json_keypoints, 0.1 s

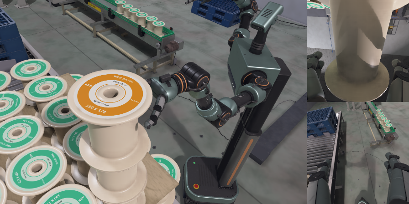R 353 -524 1575, 54 -55 -63, -76 -64 -9, 126, tips 0 -75 146, 12 74 147, -12 74 147. L 636 724 1725, 77 64 4, -64 77 0, 126, tips 0 88 137, 12 -87 138, -12 -87 138. Camera 565 1143 2112, 1 -74 -67, -100 -7 6
{"right": {"points": [288.2, -457.7, 1651.3, 408.7, -477.2, 1581.8, 297.5, -571.1, 1568.9], "thumb": [0.0, -74.9, 145.6], "index": [11.5, 73.6, 146.7], "middle": [-11.5, 73.6, 146.7]}, "left": {"points": [543.7, 647.5, 1719.7, 589.3, 780.2, 1724.7, 682.7, 667.8, 1724.7], "thumb": [0.0, 88.3, 137.2], "index": [11.5, -87.1, 138.2], "middle": [-11.5, -86.8, 138.4]}}

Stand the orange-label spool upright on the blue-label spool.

{"right": {"points": [287.6, -457.8, 1651.4, 408.3, -477.3, 1582.1, 297.1, -571.2, 1569.0]}, "left": {"points": [510.9, 619.9, 1720.6, 556.8, 752.6, 1725.6, 649.9, 640.0, 1725.6], "thumb": [0.0, 88.2, 137.2], "index": [11.5, -86.8, 138.3], "middle": [-11.5, -86.8, 139.2]}}
